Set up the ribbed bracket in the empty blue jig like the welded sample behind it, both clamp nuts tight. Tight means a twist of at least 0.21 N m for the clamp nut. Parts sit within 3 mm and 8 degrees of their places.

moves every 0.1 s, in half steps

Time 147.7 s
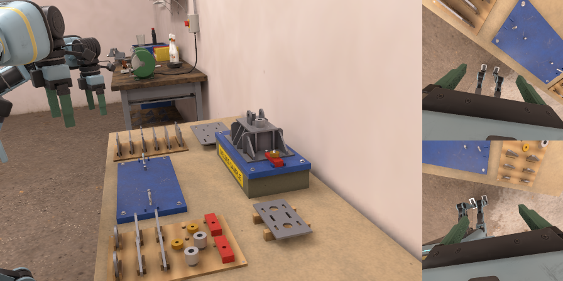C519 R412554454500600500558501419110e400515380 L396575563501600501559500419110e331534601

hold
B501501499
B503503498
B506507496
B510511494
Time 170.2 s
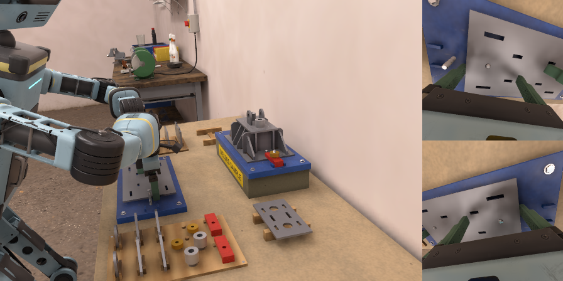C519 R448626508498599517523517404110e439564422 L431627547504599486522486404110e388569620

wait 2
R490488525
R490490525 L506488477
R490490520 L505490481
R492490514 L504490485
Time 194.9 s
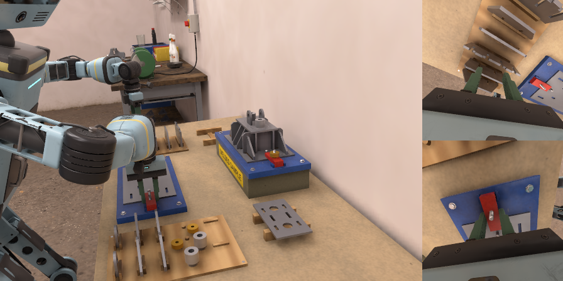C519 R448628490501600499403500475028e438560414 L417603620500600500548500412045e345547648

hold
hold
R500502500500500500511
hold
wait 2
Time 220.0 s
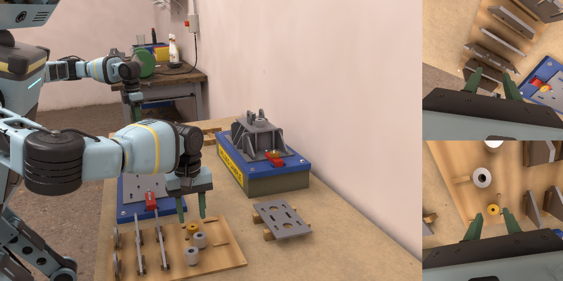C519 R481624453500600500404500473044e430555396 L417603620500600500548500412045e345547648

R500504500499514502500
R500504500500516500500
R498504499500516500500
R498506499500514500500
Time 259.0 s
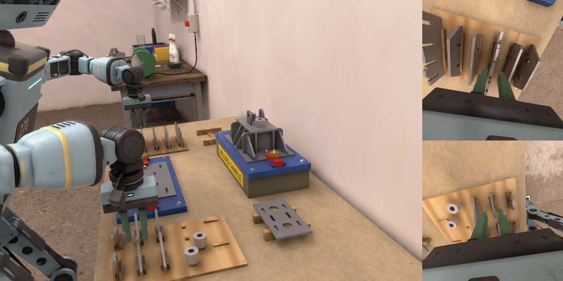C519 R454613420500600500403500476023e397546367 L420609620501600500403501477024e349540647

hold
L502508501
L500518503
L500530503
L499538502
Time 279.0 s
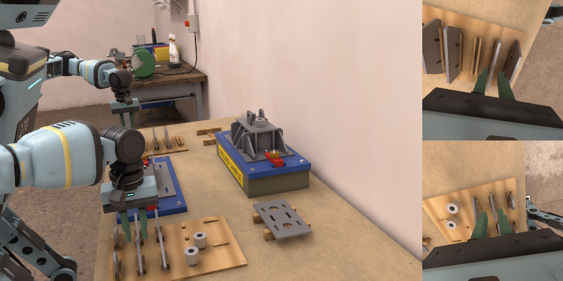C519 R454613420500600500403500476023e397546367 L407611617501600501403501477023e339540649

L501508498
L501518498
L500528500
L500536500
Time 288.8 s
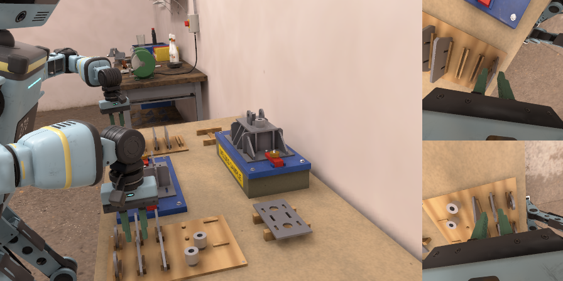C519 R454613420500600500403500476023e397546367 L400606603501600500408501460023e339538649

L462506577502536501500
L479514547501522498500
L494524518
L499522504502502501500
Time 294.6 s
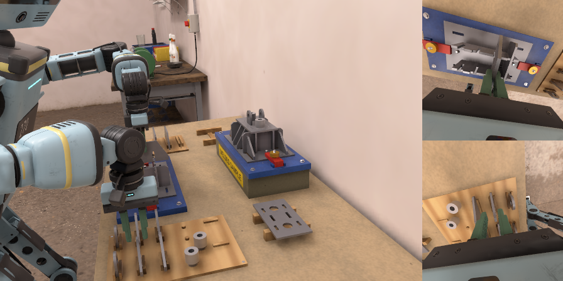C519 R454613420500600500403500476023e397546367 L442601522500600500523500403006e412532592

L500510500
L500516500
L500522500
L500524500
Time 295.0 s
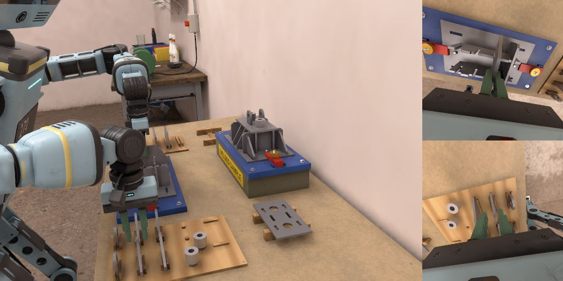C519 R454613420500600500403500476023e397546367 L442605522500600500523500403006e412534591

L500524500
L498526499e502508494
L498526499
L500524500
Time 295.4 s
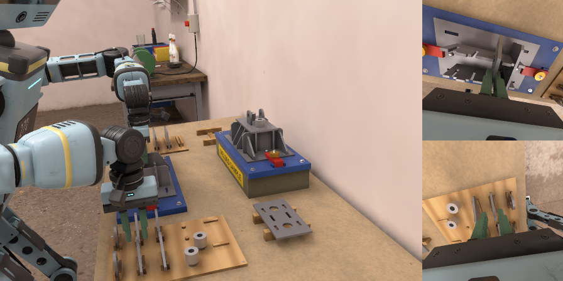C519 R454613420500600500403500476023e397546367 L442611522500600500523500403006e413537591

L500526500
L500524500
L500522500
L500518500
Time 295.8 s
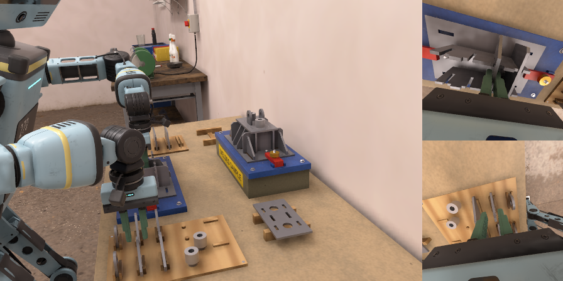C519 R454613420500600500403500476023e397546367 L442617522500600500523500403006e413541590

L500510500
L500502500
hold
hold
L500500500500500500514
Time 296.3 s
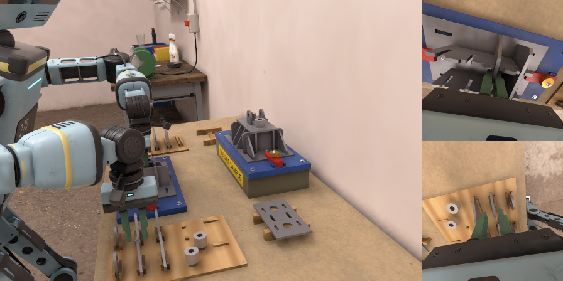C519 R454613420500600500403500476023e397546367 L442618522500600500523500403006e413542590

hold
hold
hold
L500494500
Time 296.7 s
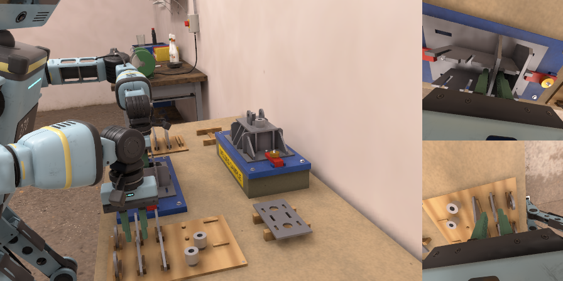C519 R454613420500600500403500476023e397546367 L442618522500600500523500403020e413542590

L500482500
L500460503
L500434510500504500500e496458512
L502434537500516500500
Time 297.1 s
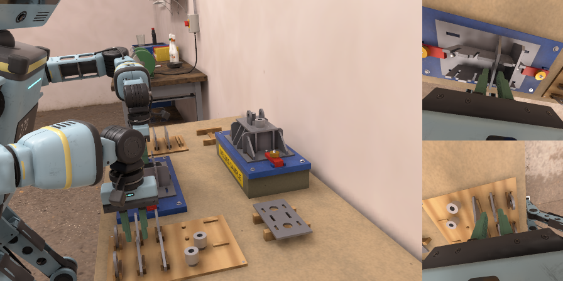C519 R454613420500600500403500476023e397546367 L442607524501600500520500402020e412536592

L504456579500534500500
L503482609500546500500
L506496619500550500500e454492588
L505502621502552501500e450494580
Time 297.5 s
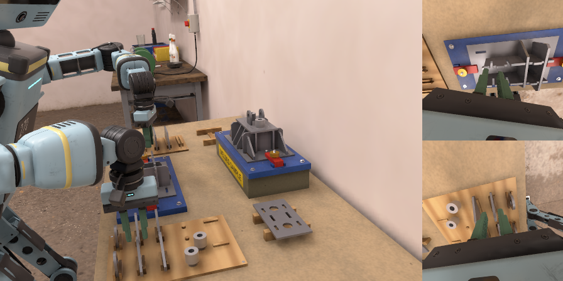C519 R454613420500600500403500476023e398546367 L442604545500600500491500400020e404533609

L506502619500552500500e445498576
L506504619500552500503
L505506621500552500500
L506504619501554498500
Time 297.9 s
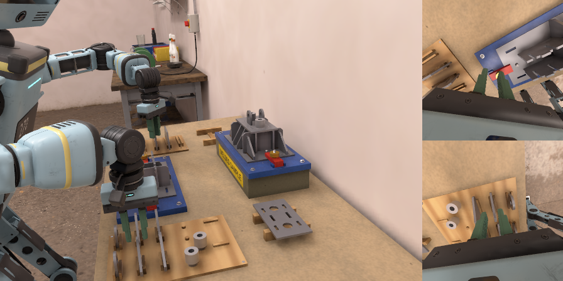C519 R454613420500600500403500476023e397546367 L443604574501600500448500414023e391533625

L506502619501554498500
L506502619502552501500e445500544
L506504619502552501500e452498536
L506504619501552498500e457502530
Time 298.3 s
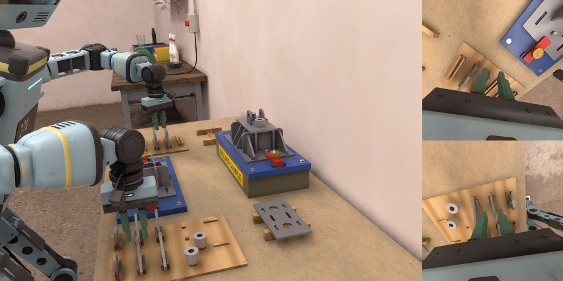C519 R454613420500600500403500476023e397546367 L444605600500600500419500441023e379534635

L506502619501552498500
L505502613501550498500
L504506599500544500500
L503510571502532501500
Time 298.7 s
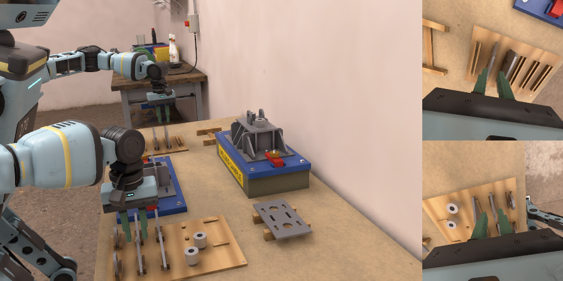C519 R454613420500600500403500476023e397546367 L445606624501600500404501472023e371536640

L503520535503518500500
L501524511
L500520503
L501512498
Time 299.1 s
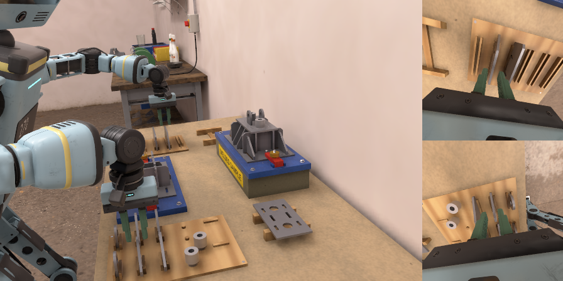C519 R454613420500600500403500476023e398546367 L445611627501600501403501477023e371539640

hold
hold
hold
L500508500
L498518499e504500498
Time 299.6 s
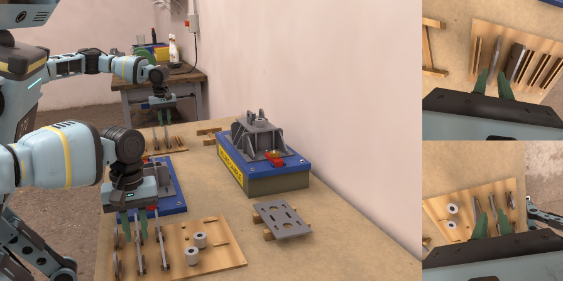C519 R454613420500600500403500476023e397546367 L445611627501600501403501477023e371539640

L500528497
L501534498
L500538500
L502534501
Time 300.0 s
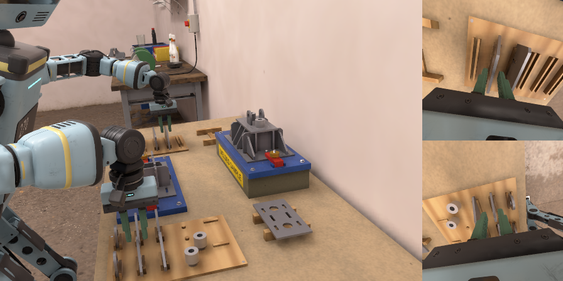C519 R454613420500600500403500476023e398546367 L445619626501600501403501477023e372541639

L500524500
L500514500
L500508500
hold
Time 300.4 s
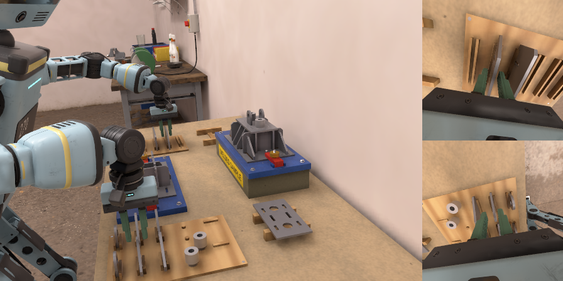C519 R454613420500600500403500476023e398546367 L445622626501600501403501477023e373543639

hold
L500500500498500499477
hold
hold
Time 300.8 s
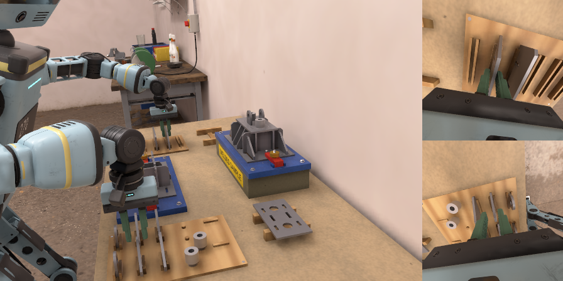C519 R454613420500600500403500476023e398546367 L445623626501600500403501477014e373543639

hold
hold
hold
L500484500
L500466500
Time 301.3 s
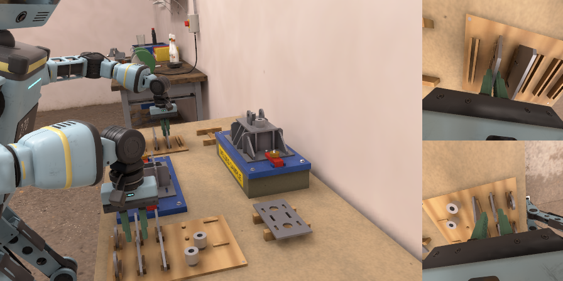C519 R454613420500600500403500476023e398546367 L445621626501600500403501477006e372543639

L501434498
L500414487502494501500e495462503
L496424446500474500500e504462498
L492452403499454502500e515472491
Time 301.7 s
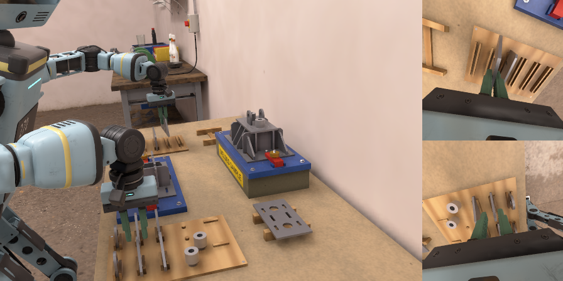C519 R454612420500600500403500476023e397546367 L444606618501600500407501464006e371536640

L491470381499444502500
L491476376499440502500
L491476376500440500500
L491478376500440500500e551482464
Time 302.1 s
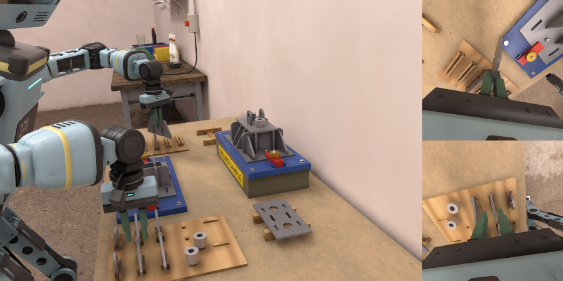C519 R454613420500600499403500476023e398546367 L443601591501600501432501427006e379533635

L491478376499440502500e553476458
L489478375499440502500
L491476376500440500500
L488480376500440500500
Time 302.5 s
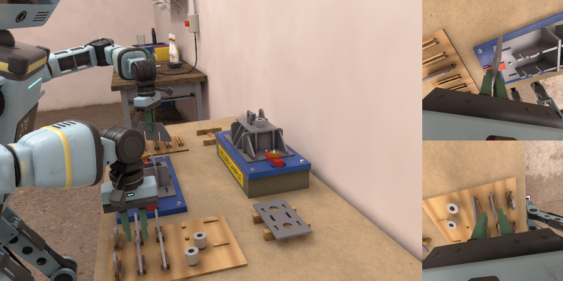C519 R454613420500600499403500476023e398546367 L441597564500600501471501404006e392529624

L491478376498440499500e558480429
L491478379497440500500e555480424
L489484387499444502500e549484421
L491492401500452500500e541488425
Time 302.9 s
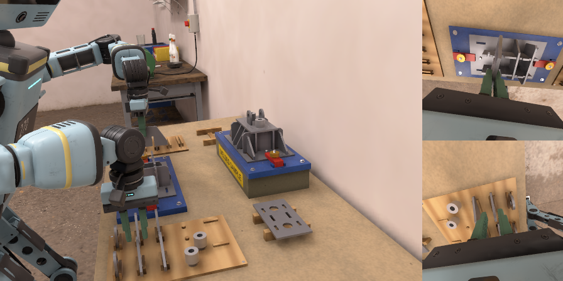C519 R454612420500600500403500476023e397546367 L439593538500600501514501401006e404526607

L496512441500470500500e525504456
L499528479e512516481
L501526498e503514500
L500514503e500510503
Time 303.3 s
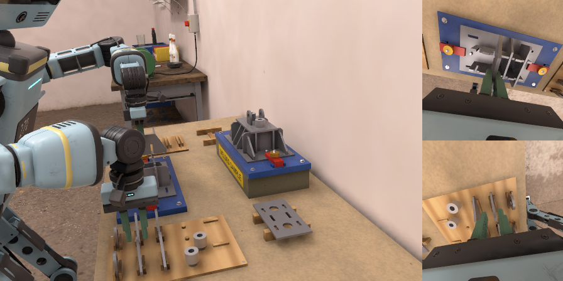C519 R454613420500600500403500476023e398546367 L439598533500600500523500403006e408527601

L499506502e500502500
hold
hold
L500498500
hold
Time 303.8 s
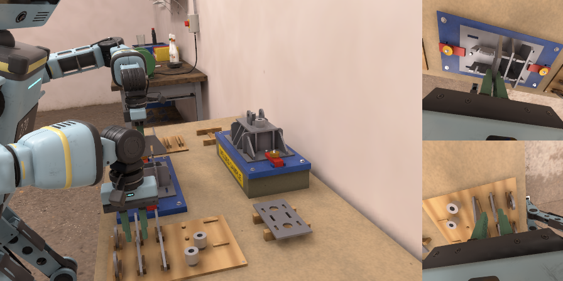C519 R454613420500600500403500476023e397546367 L439599533500600500523500403006e408528601

L500502500500498500500
L500506500
L500506500
L500504500
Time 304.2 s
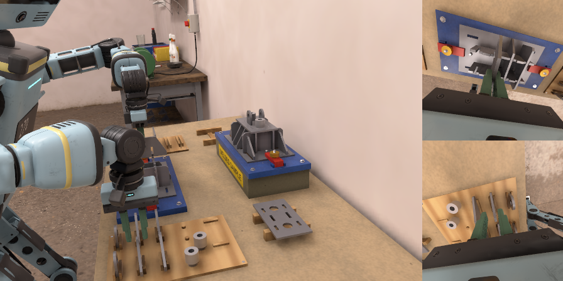C519 R454613420500600500403500476023e397546367 L439600533500600500523500403006e408529601

L500504500
L500504500
L498510499
L498518499
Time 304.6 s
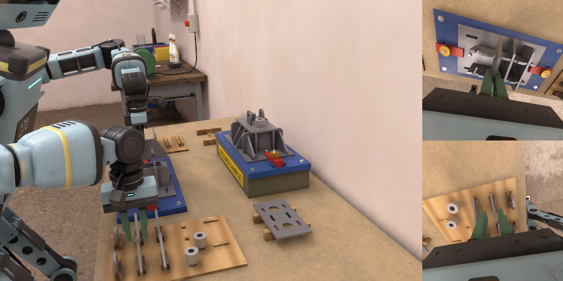C519 R454613420500600500403500476023e397546367 L439603533500600500523500403006e408530601

L500522500
L499524502
L500524500
L500526500
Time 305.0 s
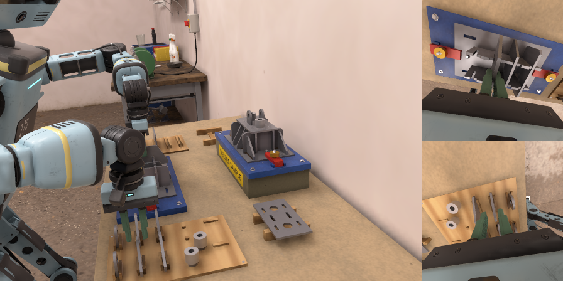C519 R454613420500600500403500476023e398546367 L439609533500600500523500403006e409533600

L498526499
L500524500
L500526500
L500526500e502510497
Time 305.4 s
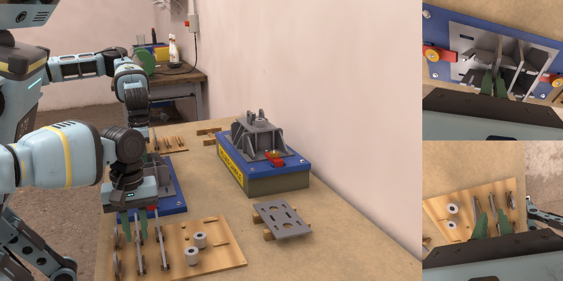C519 R454613420500600500403500476023e398546367 L439615533500600501523500403006e409537600

L500522500e502508497
L500516500e501508498
L498508499e501504496
L498502499
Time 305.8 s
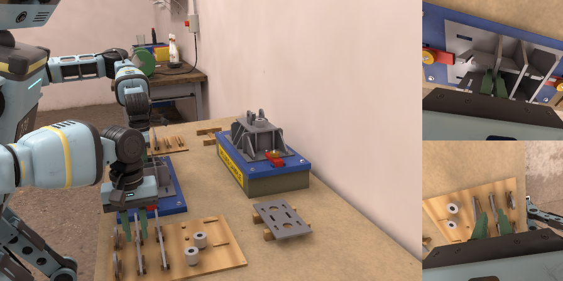C519 R454612420500600500403500476023e397546367 L439618533500600501523501403006e409539599

hold
hold
L500502500499500502514
hold
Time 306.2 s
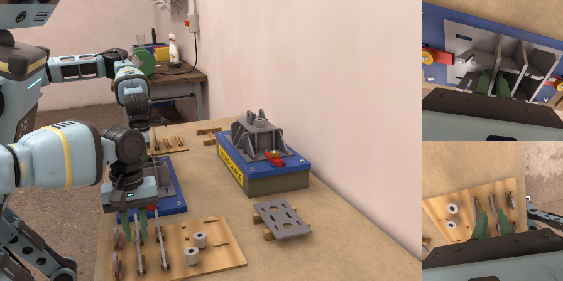C519 R454613420500600500403500476023e398546367 L439618533501600500523500403015e409539599

hold
hold
L500498500
L500488500
L499472502
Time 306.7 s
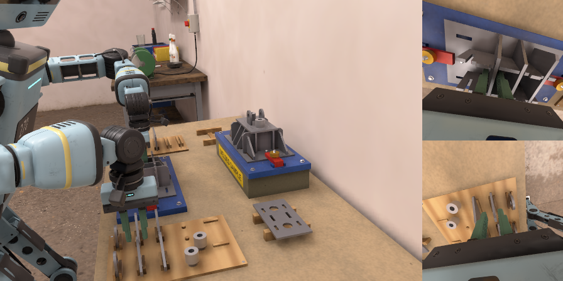C519 R454613420500600500403500476023e398546367 L439617533500600500523500403020e409538599

L499446507500504500500
L500430520500510500500
L497444556500528500500e472462549
L494470595500548500500e455474574
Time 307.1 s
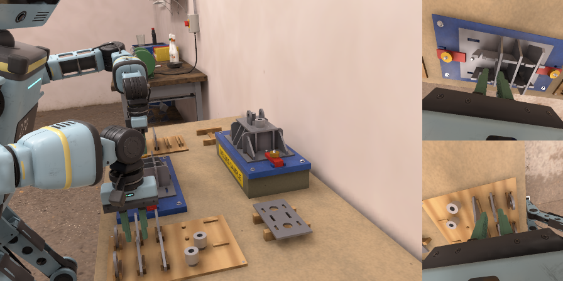C519 R454613419500600500403500476023e397546367 L438605539500600500513500401020e406531606

L493490616500556500500
L492502621500558500503
L493504619500560500500
L493504619502562501500e429498571
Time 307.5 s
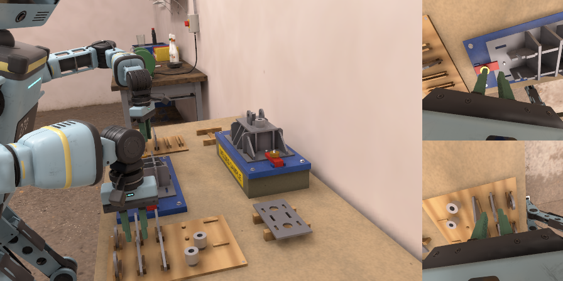C519 R454613420500600500403500476023e397546367 L437604565501600500469500405023e391531625

L492504618503560500500
L494502618501560498500
L493504619500560500500
L493504619500560500500e432504541
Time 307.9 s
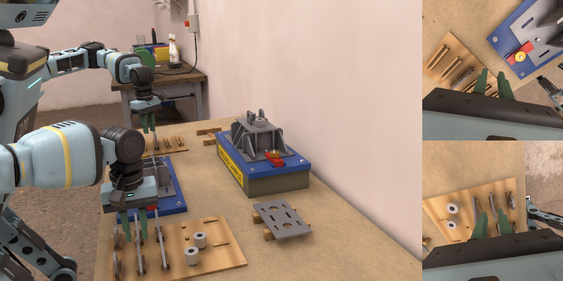C519 R454613420500600500403500476023e397546367 L434605591501600500430500428023e375533637

L493504619501560498500e438502533
L496502616503560500500e442508528
L493504606502554501500e454506520
L495506588500546500500
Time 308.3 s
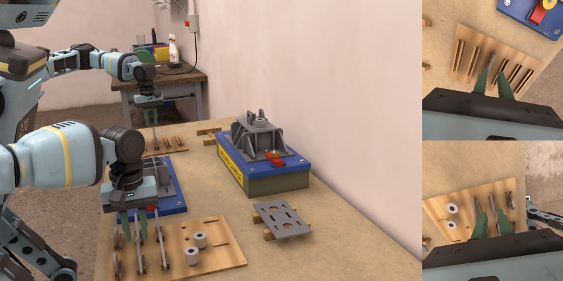C519 R454612420500600500403500476023e397546367 L433606616500600500406500465023e363534643

L496516553501528498500
L498526522503512500500
L502522504
L503516500500500500500
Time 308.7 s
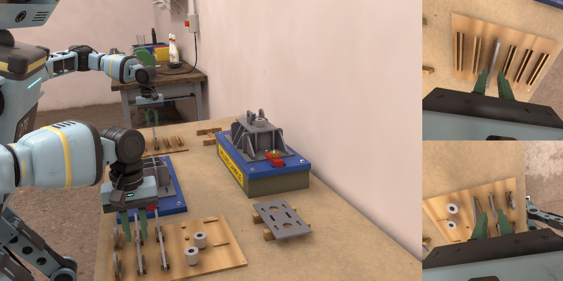C519 R454613420500600500403500476023e398546367 L432610623501600501403501478023e361536644

hold
hold
hold
L500508500
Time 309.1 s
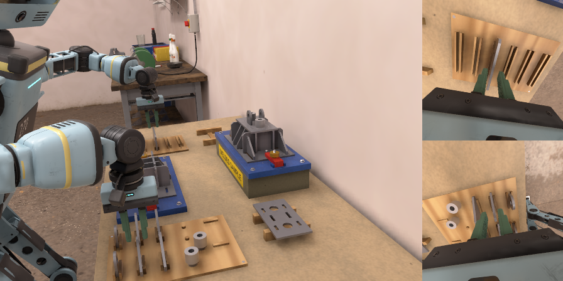C519 R454613420500600500403500476023e398546367 L432611623501600500403501477023e361536644

L500516500
L500528500
L501536498
L498536499
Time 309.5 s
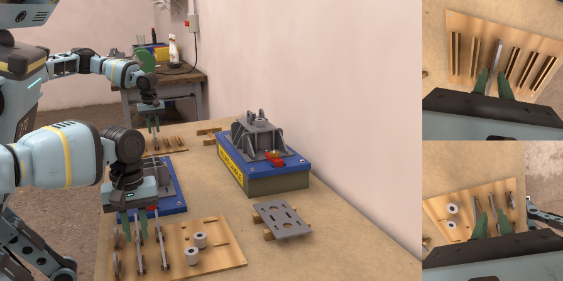C519 R454613420500600500403500476023e398546367 L432618623500600500403501477023e362538644

L500532500
L500524500
L500516500
hold
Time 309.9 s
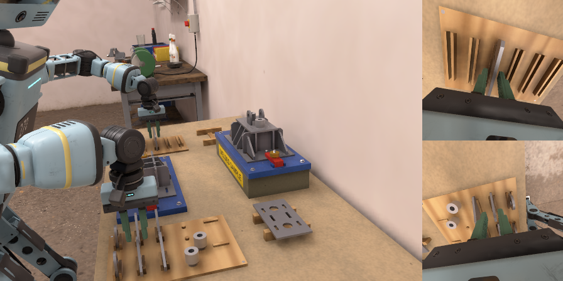C519 R454613420500600500403500476023e398546367 L432622623501600500403501477023e363540643

L500502500
L500500500500500500477
hold
hold
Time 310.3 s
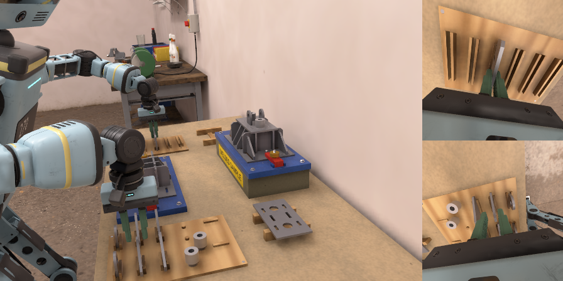C519 R454613420500600500403500476023e398546367 L432623623501600500403501477006e363540643

hold
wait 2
L500488500
L500472500
L501444498e489474504
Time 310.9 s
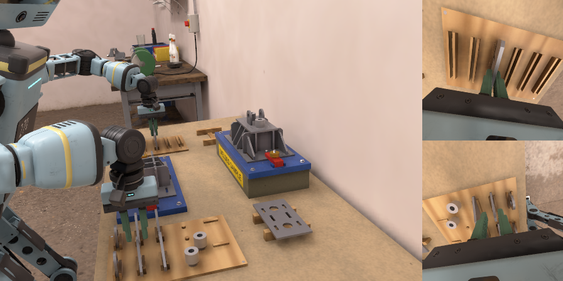C519 R454613420500600500403500476023e398546367 L432619623500600500403500477006e362540644

L500424490500494500500e489468504
L503434454500474500500e504476498
L504460414500452500500e527482488
L506474395500442500500e543482480
